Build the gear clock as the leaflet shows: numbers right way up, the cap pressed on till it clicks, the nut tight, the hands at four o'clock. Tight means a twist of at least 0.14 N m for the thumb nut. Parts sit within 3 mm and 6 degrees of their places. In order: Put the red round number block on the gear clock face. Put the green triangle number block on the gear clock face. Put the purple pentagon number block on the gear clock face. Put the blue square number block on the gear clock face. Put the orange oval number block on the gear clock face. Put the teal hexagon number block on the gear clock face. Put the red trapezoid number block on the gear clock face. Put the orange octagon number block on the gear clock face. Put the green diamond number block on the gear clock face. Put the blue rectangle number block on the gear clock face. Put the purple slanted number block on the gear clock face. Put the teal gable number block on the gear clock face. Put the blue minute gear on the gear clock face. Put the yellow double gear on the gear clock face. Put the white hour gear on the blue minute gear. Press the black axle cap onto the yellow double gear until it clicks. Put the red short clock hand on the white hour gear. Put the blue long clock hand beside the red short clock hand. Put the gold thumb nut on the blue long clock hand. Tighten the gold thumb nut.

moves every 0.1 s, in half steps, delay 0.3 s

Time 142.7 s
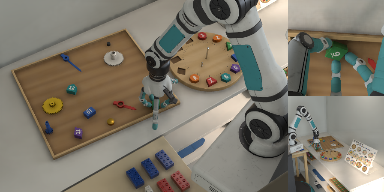C552 R519818495501600500407501537030t500476647i611464631m513518647r487518647l389464631e558669460

Rt500504498m498498499r502498499
Rt500509495i499500500m496494496r505494496l500499500
Rt500514491i496501503m493491493r507491493l504501503
R502490504t500515492i494502505m492490493r508490493l507502506
R506466506i495502504r507491494l506502505
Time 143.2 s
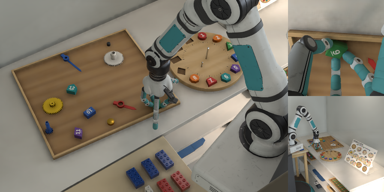C552 R519818495501600500407501537025t500478647i610464631m512516647r489515647l389464631e558669460

R517456519500514502500t500510495i497501502m495493496r505494496l506502505
R530462540500542500500i498500501l506502505
R537476554500568500500l505502504
R539488558500580500500i502499499m494492495l503501502
R541496556500584500500t500512494m494491495r506492495
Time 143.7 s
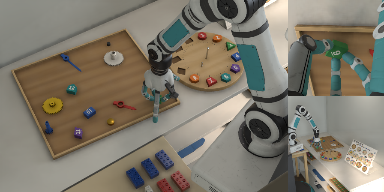C552 R522811500500600500414500550024t500479646i598468641m512516646r489515646l397466638e564666459

R539498554502586500500t500513493m493490494r507491494
R535498552502586498500i501500499m493489494
R535498550500586498500
R537500552500586500500t500513493i499501501
R539500554500586500500i497501502m492489493
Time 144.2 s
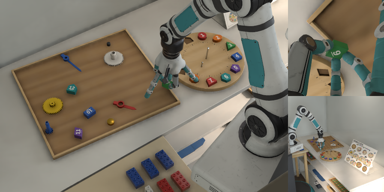C552 R532810516500600500476500597023t500479646i599467640m512516646r489515646l403468642e568667465

R537500554502580500500
R537502552502570500500i500500499
R531508544500552500500i500500499
R522520529500532500500i498501501
R511520515502514500500i494502503
